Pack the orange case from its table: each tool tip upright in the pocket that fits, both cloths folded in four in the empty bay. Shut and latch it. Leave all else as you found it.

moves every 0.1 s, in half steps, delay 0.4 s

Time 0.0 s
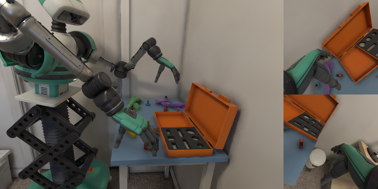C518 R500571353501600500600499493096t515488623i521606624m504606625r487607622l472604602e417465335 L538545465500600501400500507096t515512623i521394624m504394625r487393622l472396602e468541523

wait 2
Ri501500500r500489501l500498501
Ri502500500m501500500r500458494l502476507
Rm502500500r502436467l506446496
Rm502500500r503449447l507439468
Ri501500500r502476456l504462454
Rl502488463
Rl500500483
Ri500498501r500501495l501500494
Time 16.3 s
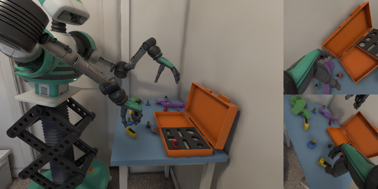C518 R492583411500600500580500559034t515523624i524571625m507572625r490540566l479539559e438487335 L538545465500600501400500507096t515512623i521394624m504394625r487393622l472396602e468541523

R499528502t500499500e519504509
R498526501t500499500e513506509
R498520501e510508506
R500512500e507502504
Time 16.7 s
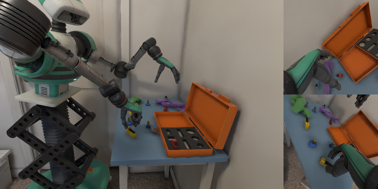C518 R492586412500600500581500559030t515525624i524570625m507570625r490540566l479539559e439489335 L538545465500600501400500507096t515512623i521394624m504394625r487393622l472396602e467541523

hold
R500500500
hold
hold
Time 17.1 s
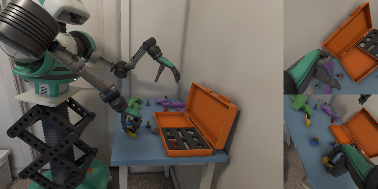C518 R492591412500600500580500559030t515525624i524569625m507570625r490540566l479539559e442491337 L538545465500600501400500507096t515512623i521394624m504394625r487393622l472396602e468541523

Rt500502500i500498500m500498500
Rt500504500i500496500m500496500
Rt500504500i500496500m500496500
Rt500504500i500495500m500496500
Rt500504500i500495500m500496500
Ri500495500m500496500
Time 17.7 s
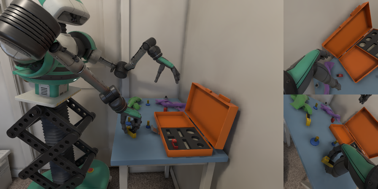C518 R491592412500600500580500559029t515525624i524569625m507569625r490540566l479539559e443491338 L538545465500600501400500507096t515512623i521394624m504394625r487393622l472396602e468541523

Rt500503500i500495500m500496500
Rt500504500i500495500m500496500
Rt500499500i500499500m500495500
Rt500501500i500499500m499500500
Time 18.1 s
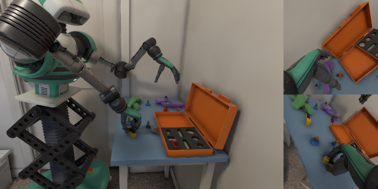C518 R491592412500600500580500559019t515530624i524563625m507564625r490540566l479539559e443491338 L538545465500600501400500507096t515512623i521394624m504394625r487393622l472396602e468541523

Rt500507498i499496499m499498499r500500499
Rt501514496i499494498m500497498r500500497l500500498
Rt501516495i498492497m500494497
Rr500500497l501500497
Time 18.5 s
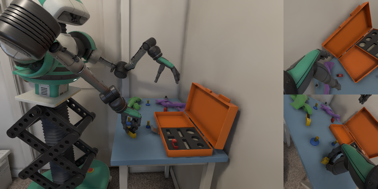C518 R492592412500600500581500559014t515531625i524559626m507560625r490540566l479539559e443491338 L538545465500600501400500507096t515512623i521394624m504394625r487393622l472396602e468541523

Rm499493497r500500497
Rt502514496l501501498
Rr500500497l500500498
R500498500
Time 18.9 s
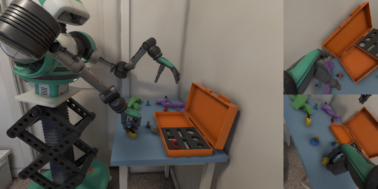C518 R491592412500600500580500559012t515533624i524559626m506560625r490540564l479539558e443491338 L538545465500600501400500507096t515512623i521394624m504394625r487393622l472396602e468541523

R500490500m500494498r500501497l500500498
R500478500
R500460500
R504448499r500501498l500501498
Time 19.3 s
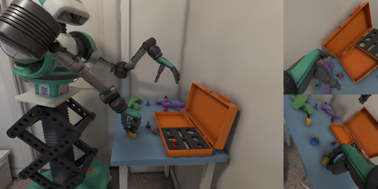C518 R491592412500600500580500559011t515533624i523558625m506559625r490540561l479540555e443491338 L538545465500600501400500507096t515512623i521394624m504394625r487393622l472396602e468541523

R515448494500504500500
R532456487500510500500
R553474480501514502500m500494497r500501499l500501499
R571486473501518502500
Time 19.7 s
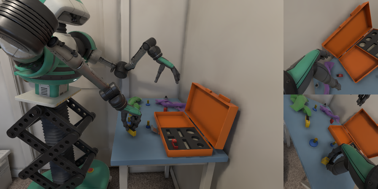C518 R492587412500600500581500559011t515533624i523558625m506559625r490541558l479540553e441487338 L538545465500600501400500507096t515512623i521394624m504394625r487393622l472396602e468541523

R581494468498522501500e522496519
R584496467498522499500e522510513
R584496467499522498500e524518512
R584496465499524498500e524520512
